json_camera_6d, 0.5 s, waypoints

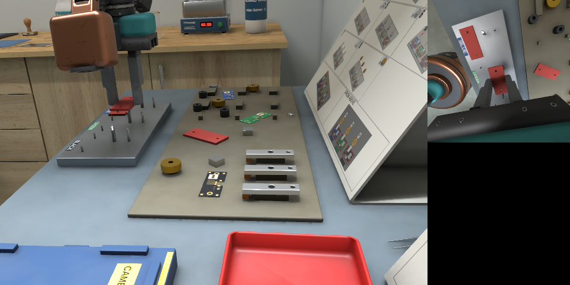R -138 -72 623, 5 92 38, 99 0 -14, 29. Camera 230, -5 -92 -38
{"arm": {"position": [-0.138, -0.072, 0.623], "rotation": [0.127, -0.384, 0.914, 0.990, -0.002, -0.139], "gripper": 0.029}}

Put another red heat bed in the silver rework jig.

{"arm": {"position": [-0.173, -0.052, 0.641], "rotation": [0.093, -0.391, 0.916, 0.995, -0.008, -0.104], "gripper": 0.023}}
